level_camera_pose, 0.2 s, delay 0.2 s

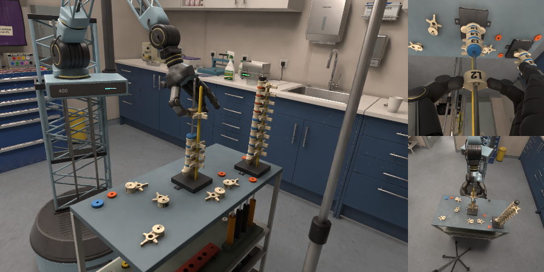R -18 277 929, 41 88 -25, 61 -6 79, 41, tips 0 -34 157, 30 95 176, 0 30 161, -30 95 176. Camera 557, 2 36 93, 100 -6 0
R496569482541588475561494579041t500500500i500500500m500500500r500500500

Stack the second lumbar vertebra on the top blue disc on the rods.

R496584482542587475561494579026t500505499m500492497
